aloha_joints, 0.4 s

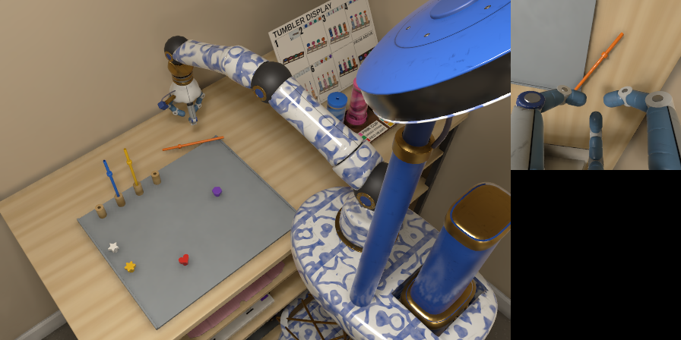R joints -10 60 0 48 0 72 28, 680 111 972, 0 0 -100, 95 -31 0, 25, tips 0 -22 132, 17 10 132, -17 10 132. Torso joints 593. Base. Camera -294 634 2084, 48 -38 -79, -64 -77 -2
[-0.175, 1.054, 0.005, 0.830, -0.002, 1.257, 0.492, 0.18, 0.000, -0.022, 0.132, 0.017, 0.010, 0.132, -0.017, 0.010, 0.132, 0.593, 0.000, 0.000, 0.000]

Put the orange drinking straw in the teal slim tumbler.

[-0.217, 1.142, -0.025, 0.851, 0.031, 1.145, 0.687, 0.16, 0.000, -0.020, 0.132, 0.017, 0.010, 0.132, -0.018, 0.010, 0.132, 0.593, 0.000, 0.000, 0.000]
